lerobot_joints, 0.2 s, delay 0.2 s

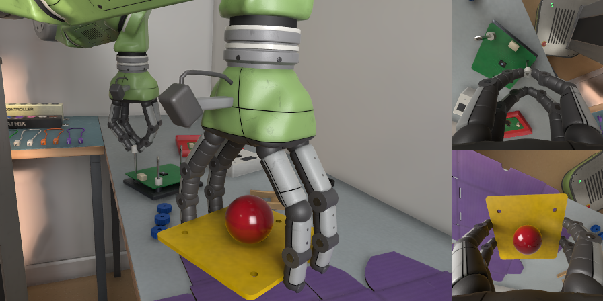R joints 6 18 30 52 136 125 -19, 588 -255 115, 0 0 -100, -85 52 0, 110, tips 19 -63 147, 18 63 147, -18 63 147, -18 -63 147. L joints -29 -54 64 87 39 -126 77, 288 108 88, -1 11 -99, -100 -8 0, 8, tips 18 12 146, 18 -12 146, -18 -4 146, -18 7 146. Torso joints 766. Base. Camera 632 -545 270, -22 94 -26, 97 24 4
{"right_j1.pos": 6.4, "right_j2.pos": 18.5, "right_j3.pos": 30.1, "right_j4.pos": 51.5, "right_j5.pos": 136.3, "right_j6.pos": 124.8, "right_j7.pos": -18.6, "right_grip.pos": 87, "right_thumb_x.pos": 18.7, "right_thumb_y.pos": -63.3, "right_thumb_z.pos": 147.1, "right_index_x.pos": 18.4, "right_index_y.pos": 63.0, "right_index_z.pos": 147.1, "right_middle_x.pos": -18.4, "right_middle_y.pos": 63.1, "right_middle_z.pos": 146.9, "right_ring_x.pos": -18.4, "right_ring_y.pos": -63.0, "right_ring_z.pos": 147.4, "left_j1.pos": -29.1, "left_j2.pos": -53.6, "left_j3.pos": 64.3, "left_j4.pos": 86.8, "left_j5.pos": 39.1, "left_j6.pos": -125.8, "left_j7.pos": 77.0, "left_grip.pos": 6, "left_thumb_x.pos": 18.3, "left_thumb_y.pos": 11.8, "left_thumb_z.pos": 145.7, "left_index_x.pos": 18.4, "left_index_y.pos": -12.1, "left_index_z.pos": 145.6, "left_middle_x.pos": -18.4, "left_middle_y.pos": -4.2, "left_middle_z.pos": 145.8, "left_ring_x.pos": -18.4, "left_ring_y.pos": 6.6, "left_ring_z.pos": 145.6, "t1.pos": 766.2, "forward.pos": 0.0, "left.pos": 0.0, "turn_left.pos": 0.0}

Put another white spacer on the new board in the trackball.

{"right_j1.pos": 6.4, "right_j2.pos": 18.4, "right_j3.pos": 30.5, "right_j4.pos": 51.6, "right_j5.pos": 136.0, "right_j6.pos": 125.3, "right_j7.pos": -18.9, "right_grip.pos": 76, "right_thumb_x.pos": 18.7, "right_thumb_y.pos": -48.1, "right_thumb_z.pos": 148.7, "right_index_x.pos": 18.4, "right_index_y.pos": 35.1, "right_index_z.pos": 149.1, "right_middle_x.pos": -18.4, "right_middle_y.pos": 35.2, "right_middle_z.pos": 148.9, "right_ring_x.pos": -18.4, "right_ring_y.pos": -30.8, "right_ring_z.pos": 149.4, "left_j1.pos": -29.0, "left_j2.pos": -53.4, "left_j3.pos": 63.8, "left_j4.pos": 87.0, "left_j5.pos": 38.9, "left_j6.pos": -125.6, "left_j7.pos": 76.8, "left_grip.pos": 0, "left_thumb_x.pos": 18.3, "left_thumb_y.pos": 2.0, "left_thumb_z.pos": 141.3, "left_index_x.pos": 18.4, "left_index_y.pos": 2.5, "left_index_z.pos": 139.6, "left_middle_x.pos": -18.4, "left_middle_y.pos": 11.6, "left_middle_z.pos": 137.8, "left_ring_x.pos": -18.4, "left_ring_y.pos": -8.6, "left_ring_z.pos": 138.4, "t1.pos": 764.5, "forward.pos": -0.1, "left.pos": 0.0, "turn_left.pos": 0.0}
